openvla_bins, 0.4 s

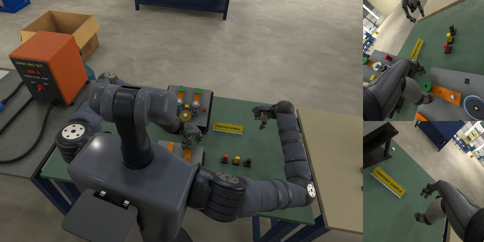R 381 8 1099, -4 67 74, 1 -74 67, 48, tips 15 15 124, 24 78 126, 6 78 125, -10 40 65, -21 39 59. L 44 105 1051, -3 67 74, -81 42 -41, 62, tips 17 -7 124, 24 -84 126, 6 -84 125, -10 -40 66, -22 -39 59. Base. Camera 938, 4 -67 -74

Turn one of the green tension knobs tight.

128 128 128 128 128 128 128 128 128 128 128 128 128 128 128 128 128 128 128 128 128 128 128 128 128 128 128 128 159 127 125 128 128 128 128 128 128 128 128 128 128 128 128 128 128 128 128
